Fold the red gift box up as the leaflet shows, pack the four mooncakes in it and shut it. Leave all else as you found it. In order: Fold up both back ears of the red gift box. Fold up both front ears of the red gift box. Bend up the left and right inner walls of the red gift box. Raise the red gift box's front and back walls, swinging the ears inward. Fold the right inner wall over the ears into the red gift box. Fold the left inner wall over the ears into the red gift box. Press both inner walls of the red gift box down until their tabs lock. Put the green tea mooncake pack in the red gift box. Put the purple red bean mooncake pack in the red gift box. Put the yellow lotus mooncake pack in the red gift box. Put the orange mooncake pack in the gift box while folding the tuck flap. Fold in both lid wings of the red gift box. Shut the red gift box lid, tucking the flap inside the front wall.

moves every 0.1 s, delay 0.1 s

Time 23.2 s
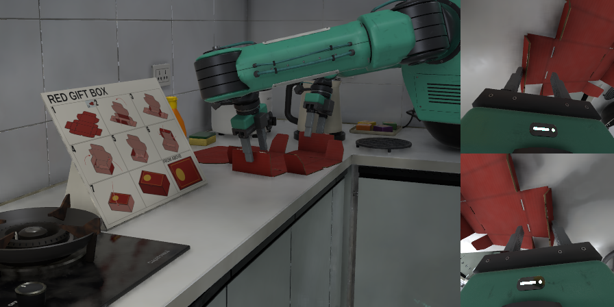C511 R562590741482595475557531576060e661520773 L515588680519595525557469576060e493526574

R501499500500500500460 L500500499500500500460
R505501505502500499460 L496501493498500502460
R510503511505500497460e501494501 L492502487496500503460
R512503515506500496460 L490503485495500504467
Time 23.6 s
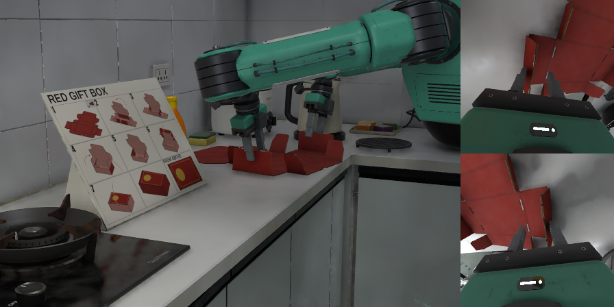C511 R563590742483596476557529577040e662520773 L514588679517596523558471577033e493526574

R511502514505500496500 L490503485495500504500e499493498
R507501508504500497500 L494500490495500504500
R501497500504500498500 L500497498496500503500
R498491496504500497500 L503491502497500503500
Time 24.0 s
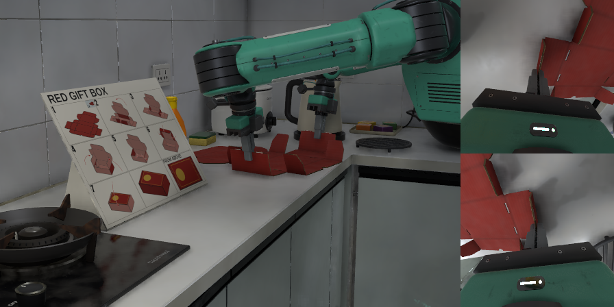C511 R567591748488598484559520578002e662517773 L510589673512598516559481578002e493523573

R497484494504500497500 L504484504497500502500
R495479490504500497500 L507479508496500503500
R492476487505500497500 L510477512496500503500
R489478482504500497500 L514477517496500503500
